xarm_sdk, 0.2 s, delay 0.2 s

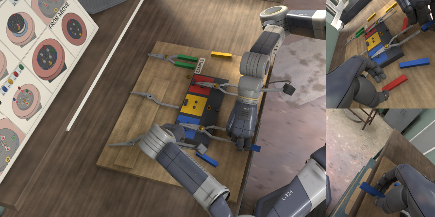R 322 70 47, -1 0 -100, 0 100 0, 9, tips 15 34 124, 23 58 126, 6 58 126, -10 42 56, -22 42 51. L 503 161 54, 0 0 -100, -9 100 0, 23, tips 15 -28 124, 24 -66 125, 6 -66 125, -10 -40 66, -21 -39 59. Base. Camera 267 815 1094, 24 -59 -77, -95 -32 -5
right.set_servo_cartesian([322.4, 69.8, 47.2, -179.9, -0.4, -179.7])
right.set_gripper_position(81)
right.move_thumb(15.0, 33.8, 124.0)
right.move_index(23.4, 58.1, 125.8)
right.move_middle(5.9, 57.8, 125.5)
right.move_ring(-9.8, 42.4, 56.2)
right.move_little(-21.6, 41.6, 51.5)
left.set_servo_cartesian([503.0, 161.1, 54.0, -179.8, 0.0, -174.7])
left.set_gripper_position(204)
left.move_thumb(15.1, -27.7, 124.3)
left.move_index(23.9, -65.7, 125.1)
left.move_middle(6.4, -65.8, 125.4)
left.move_ring(-9.9, -40.3, 65.8)
left.move_little(-21.3, -39.1, 59.3)
base.move(0.0, 0.0, 0.0)

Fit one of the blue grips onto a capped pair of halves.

right.set_servo_cartesian([328.4, 69.5, 47.1, -180.4, -0.6, -179.0])
right.set_gripper_position(0)
right.move_thumb(16.1, 47.4, 119.8)
right.move_index(22.5, 49.8, 122.6)
right.move_middle(5.5, 50.3, 122.0)
right.move_ring(-9.9, 42.6, 55.9)
right.move_little(-21.0, 41.1, 51.8)
left.set_servo_cartesian([503.0, 160.9, 54.0, -179.8, 0.0, -174.7])
left.set_gripper_position(201)
left.move_thumb(14.8, -28.0, 123.9)
left.move_index(23.9, -65.9, 125.1)
left.move_middle(6.3, -66.3, 124.9)
left.move_ring(-10.0, -40.6, 65.7)
left.move_little(-21.1, -39.2, 59.4)
base.move(0.0, 0.1, 0.0)
